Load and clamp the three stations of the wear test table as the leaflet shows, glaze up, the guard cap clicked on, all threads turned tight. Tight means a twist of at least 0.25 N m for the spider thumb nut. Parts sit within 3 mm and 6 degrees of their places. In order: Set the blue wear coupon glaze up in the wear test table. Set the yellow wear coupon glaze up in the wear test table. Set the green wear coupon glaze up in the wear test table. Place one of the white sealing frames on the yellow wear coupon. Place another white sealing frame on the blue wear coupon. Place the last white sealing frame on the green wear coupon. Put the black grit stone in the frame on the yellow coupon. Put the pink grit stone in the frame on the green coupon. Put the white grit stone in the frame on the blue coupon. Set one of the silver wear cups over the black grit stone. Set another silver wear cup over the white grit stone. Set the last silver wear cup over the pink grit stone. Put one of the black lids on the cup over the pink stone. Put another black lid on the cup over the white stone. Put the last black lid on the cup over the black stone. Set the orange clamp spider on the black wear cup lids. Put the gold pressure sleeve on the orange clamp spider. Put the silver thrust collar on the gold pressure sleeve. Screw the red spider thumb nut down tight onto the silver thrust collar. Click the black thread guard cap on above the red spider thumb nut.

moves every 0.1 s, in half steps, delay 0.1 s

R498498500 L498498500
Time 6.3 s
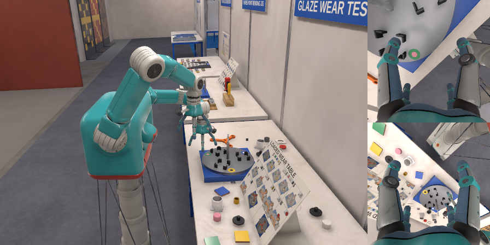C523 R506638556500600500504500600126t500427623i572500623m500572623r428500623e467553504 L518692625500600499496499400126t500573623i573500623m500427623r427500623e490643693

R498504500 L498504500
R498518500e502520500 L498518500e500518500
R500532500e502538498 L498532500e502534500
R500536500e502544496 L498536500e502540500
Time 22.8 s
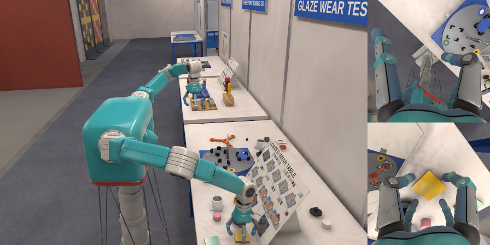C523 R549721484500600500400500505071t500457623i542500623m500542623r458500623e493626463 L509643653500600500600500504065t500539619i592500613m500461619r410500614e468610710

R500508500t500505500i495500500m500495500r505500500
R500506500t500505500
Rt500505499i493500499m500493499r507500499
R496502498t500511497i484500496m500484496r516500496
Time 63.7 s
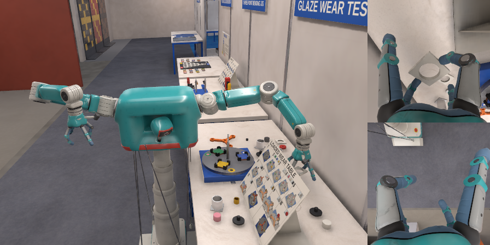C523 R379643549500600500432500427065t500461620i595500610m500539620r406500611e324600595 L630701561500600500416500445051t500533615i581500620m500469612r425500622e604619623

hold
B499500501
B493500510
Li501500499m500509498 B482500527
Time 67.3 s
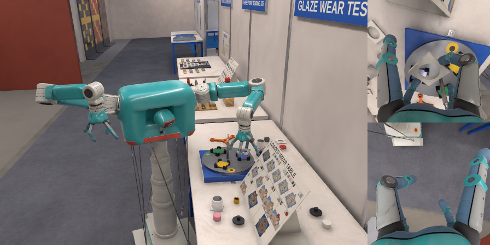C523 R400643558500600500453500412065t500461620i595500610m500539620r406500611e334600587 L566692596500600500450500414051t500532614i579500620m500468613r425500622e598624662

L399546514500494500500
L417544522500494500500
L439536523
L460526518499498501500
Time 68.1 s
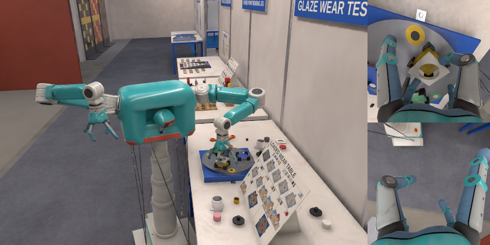C523 R400643558500600500453500412065t500461620i595500610m500539620r406500610e334600587 L542705601500600500454500411051t500532614i579500620m500468613r425500622e595635648

hold
Rr497500497 L500504500503500503500
L501510499505500506500e499502499
L503510500e500502500
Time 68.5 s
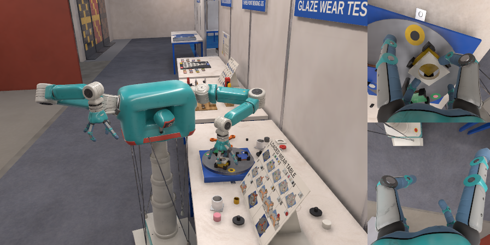C523 R400643558500600500453500412065t500461620i595500610m500539620r406500610e334600587 L542706601498600501454500411051t500532614i579500620m500468613r425500622e595635649

L501508501e500504500
L499512501e499510499
L499514501e497510497
L499514501e499506496
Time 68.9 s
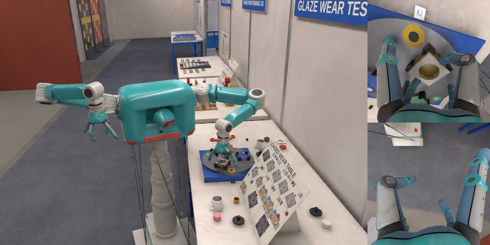C523 R400643558500600500453500412065t500461620i595500610m500539620r406500610e334600587 L542709601497600502454501411051t500532614i579500620m500468613r425500622e595636648

L500510500
L500502500
hold
hold
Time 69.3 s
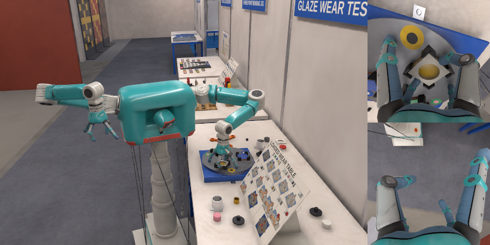C523 R399643558500600500453500412065t500461620i595500610m500539620r406500610e334601587 L542711601497600502454500411051t500532614i579500620m500468614r425500622e594637648

hold
Lt500496498i499500500m500506498
Lt500501500i501500500m500501500
Lt500501501i501500500m500499502
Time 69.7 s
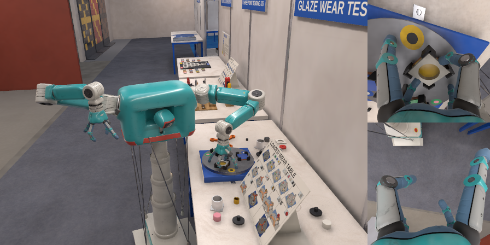C523 R400643558500600500453500412065t500461620i595500610m500539620r406500610e334601587 L542711601497600502454500411052t500533614i579500621m500467614r425500622e594637648

Lt500503503m500497503
Lt500503505i499500500m500496505
Lt500503504i504500497m500496504r494500497
L500498503t500502502i510500493m500497503r487500493
Li513500491r487500493
Lt500501500i511500492r486500491
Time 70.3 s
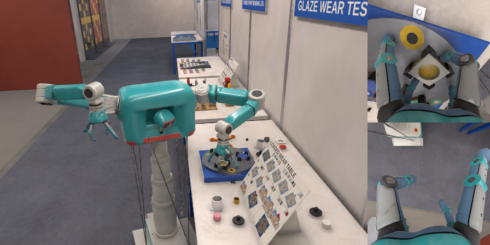C523 R400643558500600500453500412065t500461620i595500610m500539620r406500610e334601587 L542711601497600502454501411062t500537619i583500618m500462619r420500619e594637648

Lt500502500i508500494r490500493
L500482500r493500495
L503454500r496500497
L513424494500502500500t500501501i501500499m500499501
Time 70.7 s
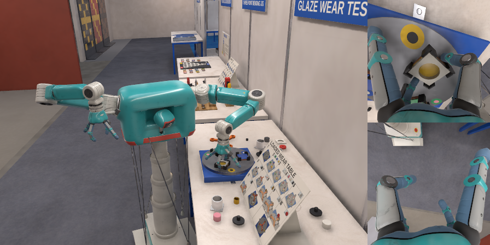C523 R400643558500600500453500412065t500461620i595500610m500539620r406500610e334601587 L542710601497600502454500411064t500539620i595500610m500461620r406500610e595637648

L527404489500504500500t500501501
L543394482500506500500
L553390481500506500500
L560392480500508500500i502500498
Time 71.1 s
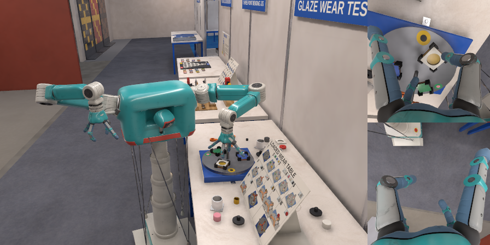C523 R400643558500600500453500412065t500461620i595500610m500539620r405500610e334601587 L548691598497600502452500412067t500540620i595500610m500460621r404500609e596627652

L569396478500508497500
L580406478500508497500
L590416480500508500500
L600436482500510500500
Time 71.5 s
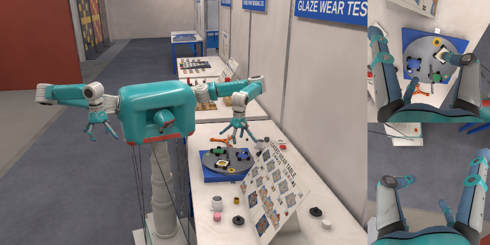C523 R399643558500600500453500412065t500461620i595500610m500539620r405500610e334601587 L563669593498600501447500415067t500540621i595500610m500460621r404500609e596618658

L611460483499510499500e501490513
L614494488499510499500e502498509
L612530495499510499500e505514509
L602564502500510497500e505522506
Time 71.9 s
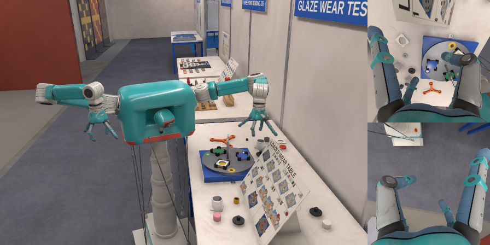C523 R399643558500600500453500412065t500461620i595500610m500539620r405500610e334600587 L587660589498600501441499419067t500540621i595500610m500460621r404500609e596616661

L587584507500510497500
L573596509499510499500
L560606510499508499500
L550610514499508499500
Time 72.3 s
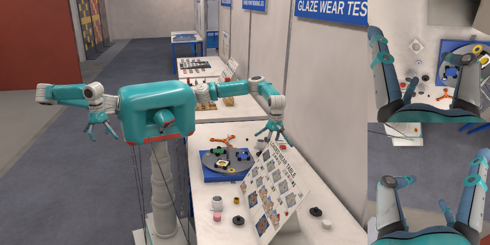C523 R399643558500600500453500412065t500461620i595500610m500539620r405500610e334600587 L606678590499600501435500424067t500540621i595500610m500460621r404500609e597622662

L543612515499508499500
L535608514499506499500
L525596513499506499500
L516578512
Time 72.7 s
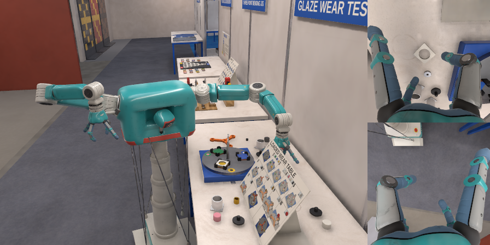C523 R400643558500600500453500412065t500461620i595500610m500539620r405500610e334600587 L616702593500600500431500428067t500540621i595500610m500460621r404500609e598632661

L511556509499502499500
L508532506500502500500
L503512503
hold
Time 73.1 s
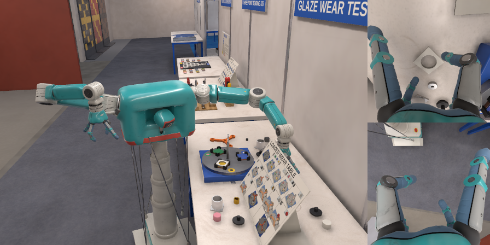C523 R400643558500600500453500412065t500461620i595500610m500539620r405500610e334600587 L619716594500600500429500429067t500540621i595500610m500460621r404500609e598638660

hold
L498514507
L498532510
L500534508
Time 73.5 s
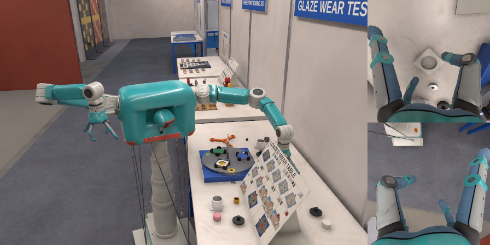C523 R399643558500600500453500412065t500461620i595500610m500539620r405500609e334600587 L619718595500600500429500429067t500540621i595500610m500460621r404500609e598639660

L500526503
L499516501
L499510501t500497497i501500499m500504496
L501506501t500495495m500505495
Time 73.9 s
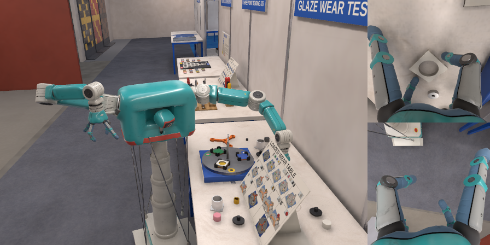C523 R400643558500600500453500412065t500461620i595500610m500539620r405500609e334600587 L619724596500600500429500430067t500540621i595500609m500460621r404500609e597642659

L500508503t500494495m500505495
L499508501t500496496m500504495
L499506501
L500506503t500498499
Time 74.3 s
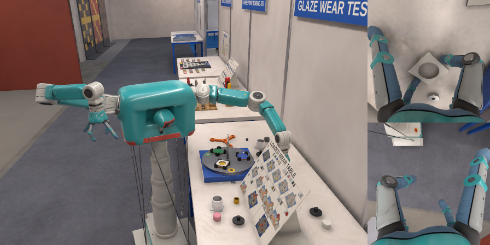C523 R399643558500600500453500412065t500461620i595500610m500539620r404500609e334600587 L619726595500600500429500429055t500535615i595500610m500466615r404500609e597643659

L501504504t500498502m500502500
Lt500497503i499500500m500506499r502500501
Rr499500499 Lt500494502i497500503m500511497r505500504
Lt500493500i495500504r505500504
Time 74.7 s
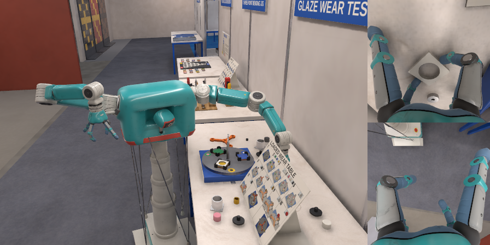C523 R399643558500600500453500412065t500461620i595500610m500539620r404500609e334600587 L619726595500600499429499429053t500535615i594500610m500468613r405500609e597643659

Lt500492498i495500504m500511494r505500504
Lt500491496i495500504m500510495r505500504
Li495500503r505500504
Lm500508496r506500504
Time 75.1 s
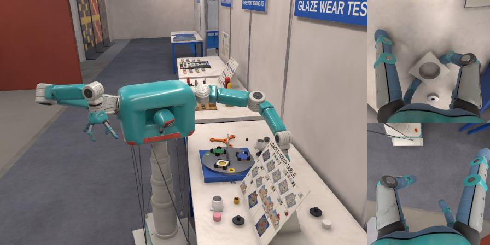C523 R399643558500600500453500412065t500461620i595500610m500539620r405500609e334600587 L619726595499600499429499429051t500535615i588500615m500470612r411500614e597643659

Lr506500504
L500500506i494500504m500509496
L495476507501504499500i494500503r505500503
L483446510500510500500
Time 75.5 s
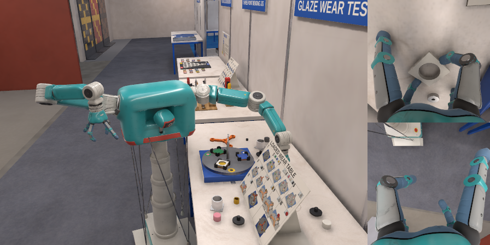C523 R399643558500600500453500412065t500461620i595500610m500539620r405500609e334600587 L619726596500600500429500429051t500534614i587500616m500469612r415500617e597643659

L459420521500522500500i496500502m500510497r503500502
L435412535500534500500i494500503r503500501
L416420547500542500500
L404430552500548500500
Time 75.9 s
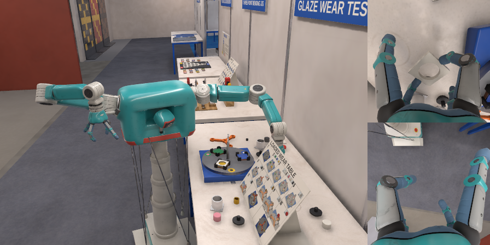C523 R399643558500600500453500412065t500461620i595500610m500539620r405500610e334600587 L611712600500600500419500442051t500533615i580500620m500469612r419500620e599633668

L395448557501552501500r503500501
L393464557501550501500
L398488555501544501500
L410508550501536501500
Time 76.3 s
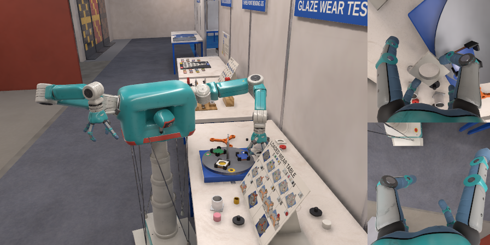C523 R399643558500600500453500412065t500461620i595500610m500539620r405500610e334600587 L589700612501600500403501475051t500533615i576500622m500469612r423500621e599623680

L433520536501524501500
L455522522500514503500
L475514512500508503500
Lt500491496m500509497r501500501
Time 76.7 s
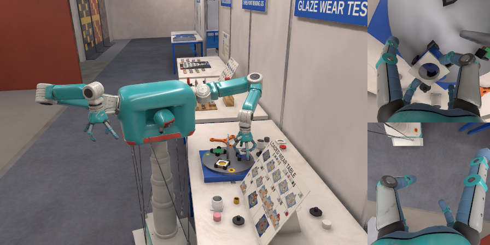C523 R399643558500600500453500412065t500461620i595500610m500539620r405500610e334600587 L574704620500600500400500494051t500533615i576500622m500469612r424500621e599622682

hold
hold
hold
L501498501
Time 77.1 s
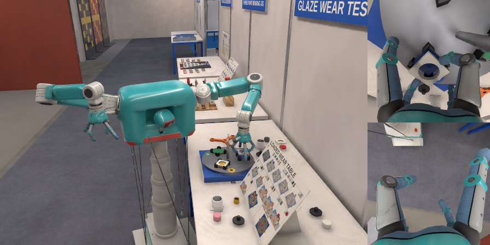C523 R399643558500600500453500412065t500461620i595500610m500539620r405500610e334600587 L573705620499600500400499496051t500533614i576500622m500468612r424500622e599623682

L503498500
hold
L500498500
hold
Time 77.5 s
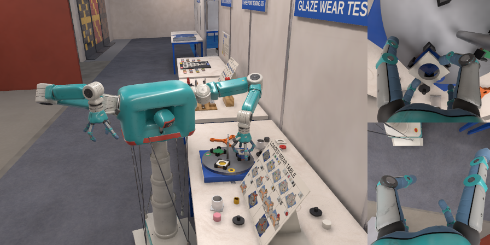C523 R399643558500600500453500412065t500461620i595500610m500539620r405500610e334600587 L573705620499600500400499496051t500533614i576500622m500468612r424500622e599623682

hold
L499506501
L497512503
L498512504e500500494
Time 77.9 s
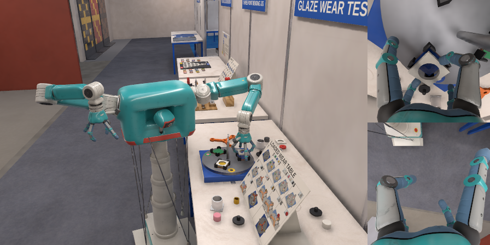C523 R399643558500600500453500412065t500461620i595500610m500539620r405500610e334600587 L573705620499600500400499496051t500533614i576500622m500468612r424500622e599623682

L500510503
L500512500
L500516500
L499514501
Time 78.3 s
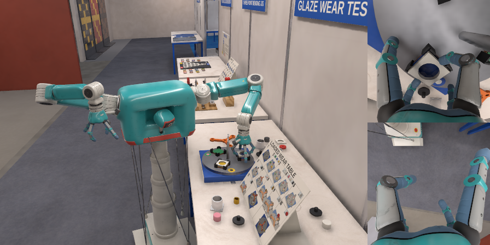C523 R399643558500600500453500412065t500461620i595500610m500539620r405500610e334600587 L573709620499600500400499496051t500533614i576500622m500468612r424500622e599624681

L499508501
hold
hold
hold
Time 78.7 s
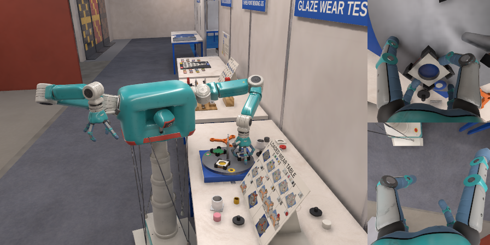C523 R399643558500600500453500412065t500461620i595500610m500539620r405500610e334600587 L573711620499600500400499496051t500532614i576500622m500468612r424500622e599625680

L500500500t500496499m500506499
Lt500500501m500501500
Lt500501501m500499502
Lt500503503m500497503
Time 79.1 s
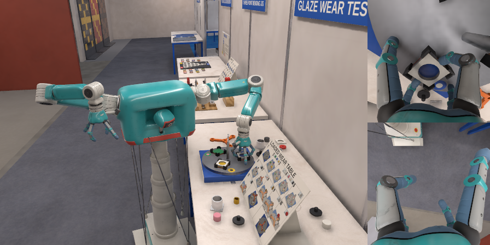C523 R399643558500600500453500412065t500461620i595500610m500539620r405500610e334600587 L573711620499600500400499496052t500533614i576500622m500467613r424500622e599625680

Lt500503504m500496505
Lt500505505i506500497m500495506r494500497
Lt500503503i509500495m500497504r488500493
Li518500489r485500490
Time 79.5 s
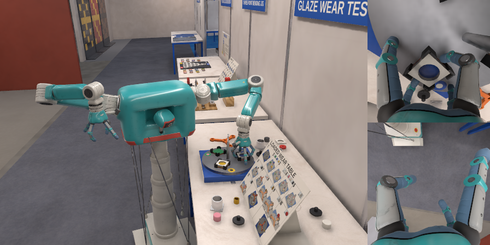C523 R399643558500600500453500412065t500461620i595500610m500539620r405500610e334600587 L573711620499600500400499496061t500537619i576500621m500462618r423500622e599625680

Li514500491r487500491
Lt500500499i510500492r491500493
L500486503t500501500i505500496r494500495
L500464503t500501500r496500497
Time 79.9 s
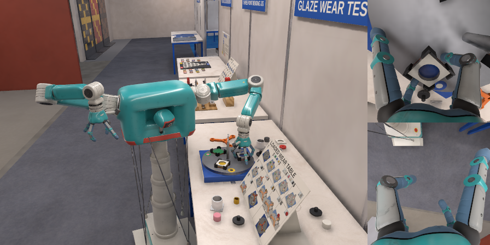C523 R399643558500600500453500412065t500461620i595500610m500539620r405500610e334600587 L573711620499600500400499496064t500538620i593500612m500461620r408500612e599625680

L512450513499490499500i502500498
L532452533499476499500
L549466548500468500500
L553480552501466501500i503500497
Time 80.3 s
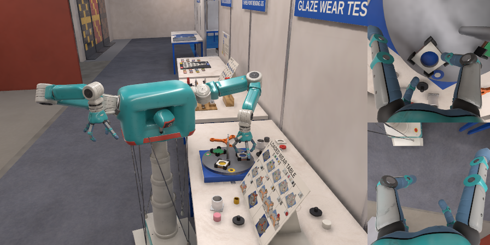C523 R399643557500600500453500412065t500461620i595500610m500539620r405500610e334600587 L576703624500600499401500487064t500539620i594500610m500461620r404500609e597619687

L547488546501470501500i503500497
L538492536500478500500
L524494524500488500500i503500497
hold
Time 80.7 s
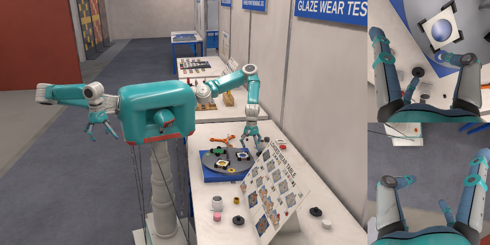C523 R399643558500600500453500412065t500461620i595500610m500539620r405500610e334600587 L587700633500600500406499466065t500539620i593500611m500461620r404500609e593611697

hold
L500498500
hold
Lt500502501i502500498m500498501r501500501
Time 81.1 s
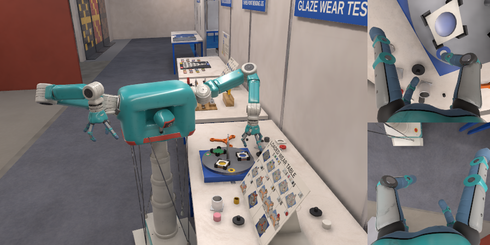C523 R399643558500600500453500412065t500461620i595500610m500539620r405500610e334600587 L588700634499600500407499464065t500539620i593500611m500461620r404500609e593611698

Lt500510504i497500502m500490504r506500505
Lt500521505i489500508m500479505r514500510
Lt500527502i483500509m500472502r520500512
Lt500522500i485500508m500476500r518500510
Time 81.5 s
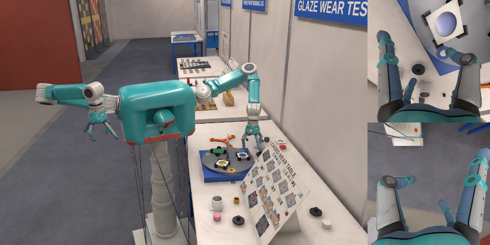C523 R399643558500600500453500412065t500461620i595500610m500539620r405500610e334600587 L588700634500600500407499464095t500555625i585500618m500446625r413500615e593611698

Lt500513498m500486498
Li497500501
hold
hold
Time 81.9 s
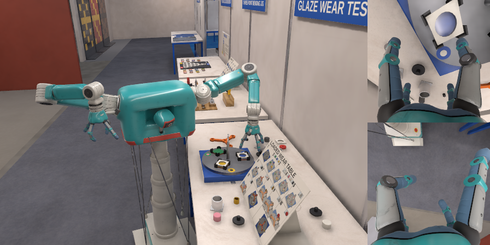C523 R399643558500600500453500412065t500461620i595500610m500539620r405500610e334600587 L588700634500600500407499464126t500572623i573500623m500428623r427500623e593611698

L523500522500490500500t500490500i491500500m500508500r509500500
L547504546500478500500t500487500i488500500m500512500r512500500
L570506568500464500500t500489500i489500500m500511500r511500500
L584508583500450500500t500492499i490500499m500511499r510500499
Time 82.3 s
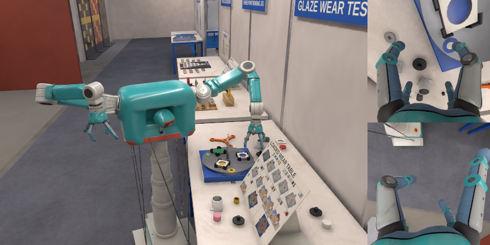C523 R399643558500600500453500412065t500461620i595500610m500539620r405500610e334600587 L595701641499600500411499454111t500562623i563500624m500437624r437500624e591608701

L592512589501440499500t500494500i489500500m500511500r511500500
L596514591501434499500t500495500i489500500m500512500r511500500
L596516591500432500500t500495500i488500500m500512500r512500500
L596516591499430499500t500494500i490500500m500505500r510500500
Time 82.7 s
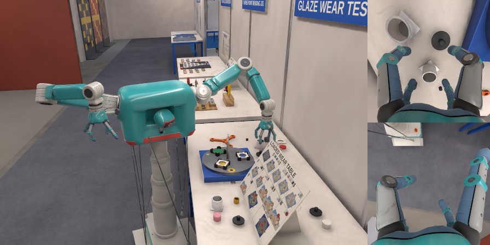C523 R399643558500600500453500412065t500461620i595500610m500539620r405500610e334600587 L615704660499600500441500419091t500554623i551500623m500450623r449500623e586603706

L596520591500432497500t500493500i496500500m500505500r505500500
L594522588501436499500t500492500i497500500m500504500r503500500
L585524582500444500500t500502500i497500500r503500500
L576526572500456500500t500498500i489500499m500510499r510500499
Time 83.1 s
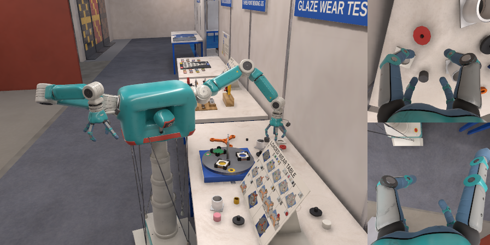C523 R399643558500600500453500412065t500461620i595500610m500539620r405500610e334600587 L636709679500600500487500401076t500546623i544500623m500457623r456500623e588606705

L558522555500470500500t500499500i499500500m500501500r501500500
L539518537501480499500t500493499i495500499m500506499r505500499
L520508519t500496500i504500500m500496500r496500500
hold
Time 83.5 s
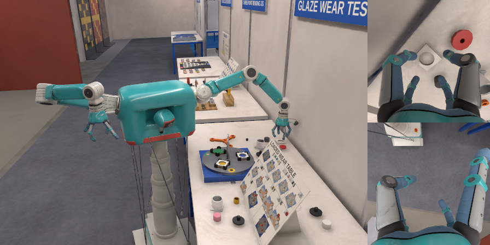C523 R400643558500600500453500412065t500461620i595500610m500539620r405500610e334600587 L648714690500600500508500400068t500543623i538500623m500462623r462500623e593614701

hold
hold
hold
hold
L500518503
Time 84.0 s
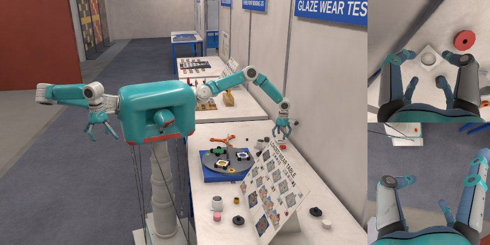C523 R399643558500600500453500412065t500461620i595500610m500539620r405500610e334600587 L648714690500600500508500400071t500542623i542500623m500458623r458500623e593614701

L501538504
L500540503
L500528500
L500520500
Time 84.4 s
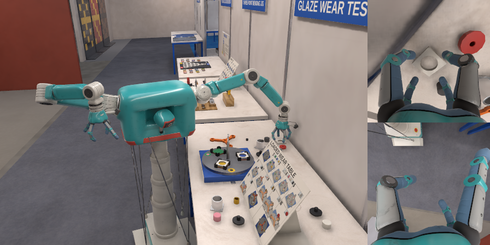C523 R400643558500600500453500412065t500461620i595500610m500539620r405500610e334600587 L648720691500600500508500400071t500542623i542500623m500458623r458500623e595618699

L499516501t500496500i496500500m500504500r504500500
L501510501t500495500i495500500m500505500r505500500
L500506500t500495500
L497504500499500501500i494500500m500505500r505500500
